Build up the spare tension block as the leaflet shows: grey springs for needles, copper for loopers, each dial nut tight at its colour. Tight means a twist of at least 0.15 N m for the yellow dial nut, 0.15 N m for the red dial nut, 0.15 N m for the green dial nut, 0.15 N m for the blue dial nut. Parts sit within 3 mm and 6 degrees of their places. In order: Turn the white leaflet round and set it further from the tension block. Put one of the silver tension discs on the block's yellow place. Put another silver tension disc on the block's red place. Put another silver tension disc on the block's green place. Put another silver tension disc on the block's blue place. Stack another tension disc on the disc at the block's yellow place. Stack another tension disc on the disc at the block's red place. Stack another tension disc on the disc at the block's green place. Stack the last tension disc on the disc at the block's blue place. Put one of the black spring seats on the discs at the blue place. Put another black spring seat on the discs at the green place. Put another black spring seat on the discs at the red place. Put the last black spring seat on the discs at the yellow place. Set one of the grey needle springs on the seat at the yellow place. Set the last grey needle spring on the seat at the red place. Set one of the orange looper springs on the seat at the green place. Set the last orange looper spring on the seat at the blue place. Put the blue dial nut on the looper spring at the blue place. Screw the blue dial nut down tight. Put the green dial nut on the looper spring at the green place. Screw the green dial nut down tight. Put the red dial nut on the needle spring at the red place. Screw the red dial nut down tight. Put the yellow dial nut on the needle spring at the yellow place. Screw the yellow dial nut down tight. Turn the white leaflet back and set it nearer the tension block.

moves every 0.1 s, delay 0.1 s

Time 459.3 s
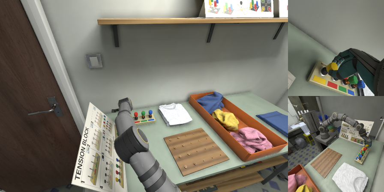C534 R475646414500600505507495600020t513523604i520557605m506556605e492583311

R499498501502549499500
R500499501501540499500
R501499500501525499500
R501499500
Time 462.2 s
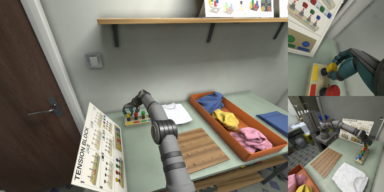C534 R474646414494600503408493539029t512518604i520560605m505560605e521592330

R501499500500498500500t500505500i500497501m500495500
R501499500500497500500
Rt500505500i500496500m500495500
R501500500500497500500t500499500i500494500m500500499
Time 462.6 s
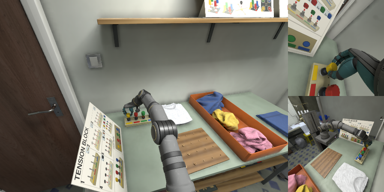C534 R475646414494600503407493537024t512521605i520558606m505557606e521592331

R500500500500500500500t500503499i500497499m500498499
R500500500500514500500t501510497i499495498m500495498
R500499500500532500500t501513497i499495498m500493498
R500499499500546500500i499495499
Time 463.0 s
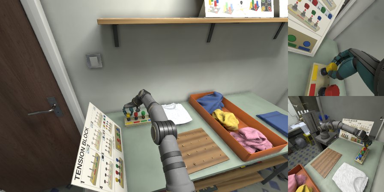C534 R474646414494600503408493538022t513521604i520556605m505556605e521592330

R500500499500552500500t501513497i499495499
R501500499500553500500t502515496i499494498
R501500499501552500500t503516495i499493498m500493497
R501500499501552500500t503517495
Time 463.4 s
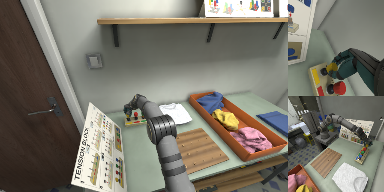C534 R474646414496600504435494576021t511522604i520555605m506556605e515578321

R500499500501551500500
R500499500501552500500t503515496i498491498
R499498501501552499500
R499498501501552499500
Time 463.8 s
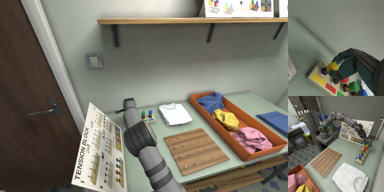C534 R475646414499600505494495600020t513523604i521556605m506556605e497579312

R499498501501550498500
R499498501501548499500
R499499500501538498500
R500499499501523499500
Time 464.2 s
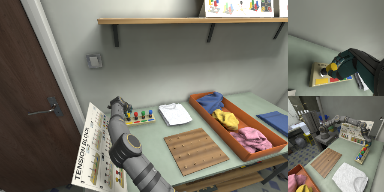C534 R475646415502600505549494587021t513522605i520555605m506555605e487594313

hold
hold
hold
hold
